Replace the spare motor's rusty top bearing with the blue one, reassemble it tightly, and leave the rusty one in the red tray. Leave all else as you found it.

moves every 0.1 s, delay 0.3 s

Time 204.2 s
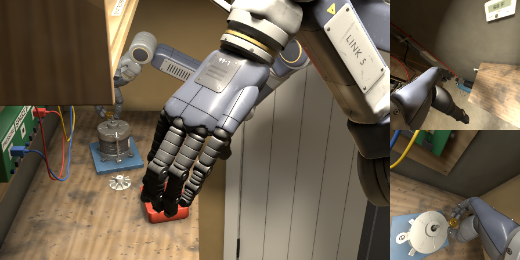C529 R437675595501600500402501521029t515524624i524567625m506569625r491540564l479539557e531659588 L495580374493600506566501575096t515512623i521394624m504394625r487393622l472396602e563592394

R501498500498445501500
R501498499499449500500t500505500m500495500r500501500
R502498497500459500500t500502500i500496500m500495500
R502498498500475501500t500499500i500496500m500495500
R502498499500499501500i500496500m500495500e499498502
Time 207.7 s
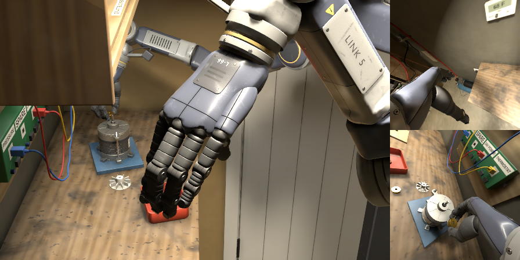C529 R437675595501600501430501429017t514528624i524560626m506561626r490540566l479539559e523645596 L495580374493600506566501575096t515512623i521394624m504394625r487393622l472396602e563592394

R501499499501554500500l500500498
R501499499501555500500r500500497l500500498
R501499499501552500500t503510498i499494498m500494498r500500499l500500499
R501499499501541500500t501502500i500499500m500499500r500500501l500500501e481496489
R501499499501528500500t500499500i500501500m501501500
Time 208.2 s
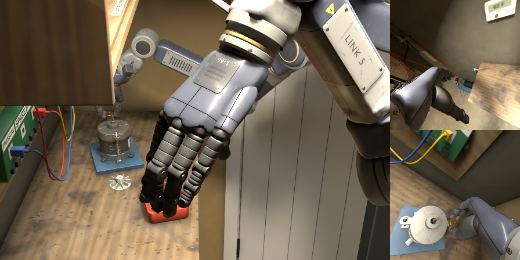C529 R437675595501600499403501522015t513530625i524560626m506561626r490540561l479540555e532659589 L495580374493600505566501575096t515512623i521394624m504394625r487393622l472396602e563592394

R501499499501514500500t500498500i500503500m500503500
Rt500497500i500504500m500503500
R502499500500501500500t501495499i500507499m500505499r500500501
Ri499507499m500506499r500500502l500500502
Rt502498499m500504499
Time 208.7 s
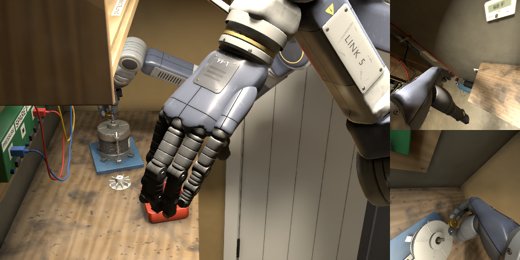C529 R437675595500600500436500577020t513528625i524562626m506564626r490540562l479540556e524659584 L495580374493600505566501575096t515512623i521394624m504394625r487393622l472396602e563592394

R501499500t501500500m500502500r500500502
R501499500500494500500r500500502l500500502
R501499500500484500500i500499500
R502499500500471500500r500500502
R502499500500457499500e517500514
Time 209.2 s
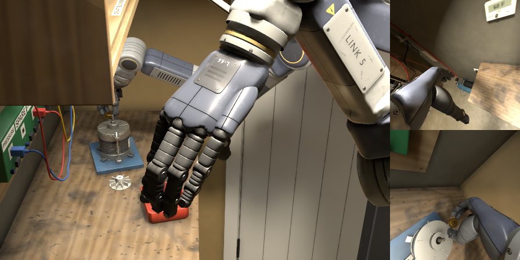C529 R437675595500600500437500577030t514524624i523569625m506569625r490540564l478540557e524659584 L495580374493600506566501575096t515512623i521394624m504394625r487393622l472396602e563592394

R502500500499449500500
R501499500499446500500l501499501
R501499500500446500500
R501499501500446501500
R501499500499445500500t501505500i500496500m500495500
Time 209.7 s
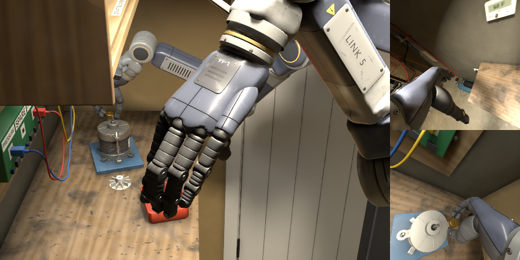C529 R437675595501600500404501526030t514524624i523569625m506569625r490540566l478540559e531659589 L495580374493600506566501575096t515512623i521394624m504394625r487393622l472396602e563592394

R501498499499445500500
R502498499499450501500i500495500m500495500
R502499499499461501500t500504500i500496500m500495500
R501498499500480500500t500504500i500496500m500495500
R501498499500504500500t500499500i500495500m500495500e504500503
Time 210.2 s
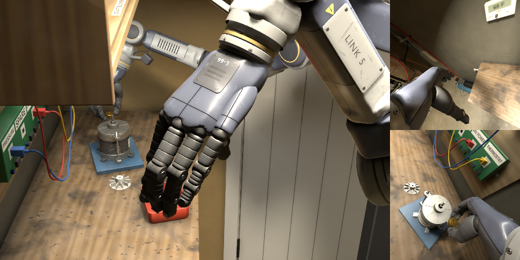C529 R437675595501600500434501425022t515528624i523565625m506565625r491540566l479539560e520642597 L495580375493600505566501575096t515512623i521394624m504394625r487393622l472396602e563592394

R502499500501526500500t499502500i500499500m500499500
R502500500501543500500t500508498i500499499m500498499r500501499l500500499
R502500500500552500500t501514496i499497498m500496497r500500497l500500498
R502499500500554501500t502516495i499494498m500492496l501500497
R501499499500554501500i499493498r500500497
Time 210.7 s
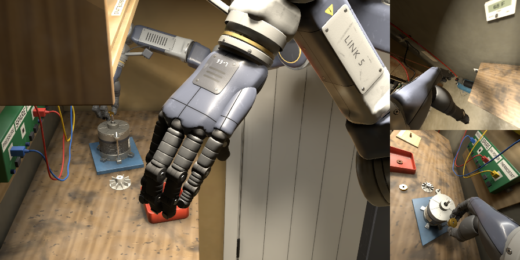C529 R437675595501600500440501420019t515527625i524561626m506561626r491540566l479539560e521642597 L495581374493600506566501575096t515512623i521394624m504394625r487393622l472396602e563592394

R501498499500554500500r500500497l501500497
R501498499500555500500
R500498499501555500500t503513497r499500497l500500497e487505486
R501498499501549500500t502507498i499496499m500495498r500500499l500500499
R501498499501539500500t501501500i499500500m500499500r500500501l500500501
